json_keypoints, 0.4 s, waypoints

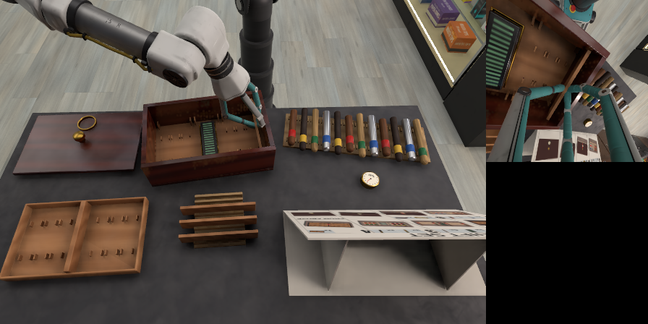R 373 -254 943, 17 35 -92, 39 83 39, 3, tips 0 -12 199, 6 4 198, -3 3 199. Base. Camera 775 -543 1541, -45 27 -85, 54 84 -2
{"arm": {"points": [352.4, -296.2, 1053.2, 368.8, -263.7, 938.3, 377.7, -245.0, 947.1], "thumb": [0.0, -11.5, 199.1], "index": [5.8, 3.7, 198.0], "middle": [-3.2, 3.4, 198.9]}, "base": [0.0, 0.0, 0.000]}

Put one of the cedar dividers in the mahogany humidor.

{"arm": {"points": [354.1, -292.1, 1036.8, 371.1, -258.9, 922.4, 379.2, -241.8, 930.3], "thumb": [0.0, 0.3, 195.1], "index": [-4.0, -3.0, 193.8], "middle": [6.0, -7.2, 193.9]}}
